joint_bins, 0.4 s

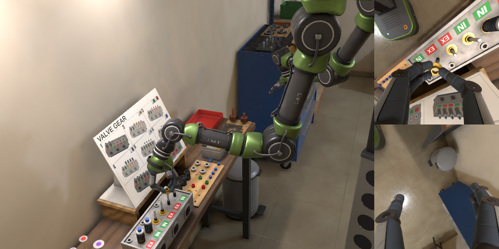R joints 20 21 71 -13 -113 -19, 559 -414 959, 27 -10 -96, 96 -1 27, 126, tips 0 -75 146, 12 74 147, -12 74 147. L joints 37 6 97 -17 -73 -148, 442 519 1002, -2 -9 -100, 38 92 -9, 11, tips 0 12 144, 12 -16 147, -12 -16 147. Torso joints 813. Base. Camera -413 1164 1867, 64 -58 -50, -70 -71 -8

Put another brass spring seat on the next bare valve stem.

128 128 128 128 128 128 255 128 128 128 128 128 128 128 128 128 127 123 124 122 143 134 0 128 128 128 128 128 128 128 128 128 128 128 128 128
